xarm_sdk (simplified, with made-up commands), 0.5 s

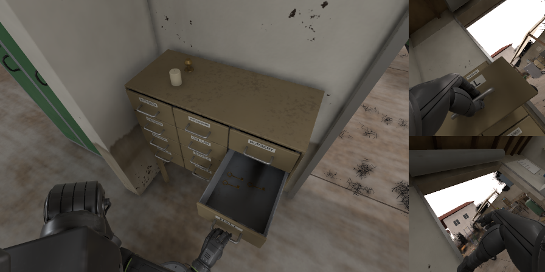R 540 -106 530, 38 92 11, 86 -39 34, 81, tips 13 -10 103, 18 89 104, 3 90 105, -11 90 102, -24 88 86. L 397 140 49, 71 47 -53, -38 -37 -85, 0, tips 15 -36 103, 18 -49 107, 6 -41 105, -11 -41 103, -24 -49 93. Camera 300 -23 840, 14 61 -78, 96 -28 -4
right.set_servo_cartesian([540.1, -105.7, 530.1, 71.3, -69.2, 175.3])
right.set_gripper_position(850)
right.move_thumb(12.5, -10.3, 103.3)
right.move_index(17.8, 89.0, 104.3)
right.move_middle(3.3, 89.6, 105.3)
right.move_ring(-10.6, 89.9, 102.2)
right.move_little(-23.6, 87.8, 85.8)
left.set_servo_cartesian([397.3, 140.1, 48.7, -121.9, -5.0, -53.6])
left.set_gripper_position(0)
left.move_thumb(14.6, -35.8, 103.2)
left.move_index(18.4, -48.9, 107.2)
left.move_middle(5.8, -41.1, 105.3)
left.move_ring(-11.2, -41.4, 102.9)
left.move_little(-24.0, -49.1, 93.1)

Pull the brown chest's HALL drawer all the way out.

right.set_servo_cartesian([540.0, -106.6, 530.1, 71.1, -69.1, 175.4])
left.set_servo_cartesian([382.5, 129.1, 60.1, -121.7, -5.0, -53.3])
left.set_gripper_position(290)
left.move_thumb(12.7, -18.5, 104.1)
left.move_index(18.6, -65.2, 105.4)
left.move_middle(5.6, -65.0, 105.8)
left.move_ring(-10.3, -63.4, 101.3)
left.move_little(-23.1, -62.2, 92.1)
